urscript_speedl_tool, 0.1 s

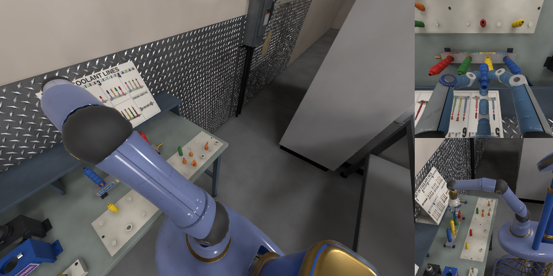R -413 477 392, 1 100 0, -94 1 -35, 16, tips 0 -15 145, 14 8 145, -15 9 145. Base. Camera 729, 0 74 67, 100 0 0

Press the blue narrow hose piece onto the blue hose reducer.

speedl(in_tool([0.051, 0.237, -0.075, 0.00, 0.00, 0.00]), a=5)
rq_move(226)
set_thumb([0.000, 0.000, 0.000])
set_index([0.000, 0.000, 0.000])
set_middle([0.000, 0.000, 0.000])
set_base([0.000, 0.000, 0.00])
